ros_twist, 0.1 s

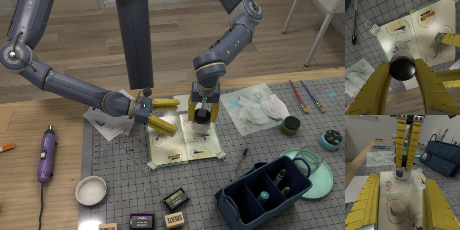R 616 -13 85, 41 87 -26, 91 -42 0, 100. L 655 69 107, 0 0 -100, -43 -90 1, 57. Camera 1190 -251 891, -58 22 -79, 35 94 1

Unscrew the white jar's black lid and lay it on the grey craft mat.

right_twist: {linear: {x: 0.019, y: 0.036, z: -0.010}, angular: {x: 0.00, y: 0.00, z: 0.00}}
right_gripper: {position: 0.100}
left_twist: {linear: {x: 0.000, y: 0.001, z: 0.000}, angular: {x: 0.00, y: 0.00, z: 0.00}}
left_gripper: {position: 0.043}
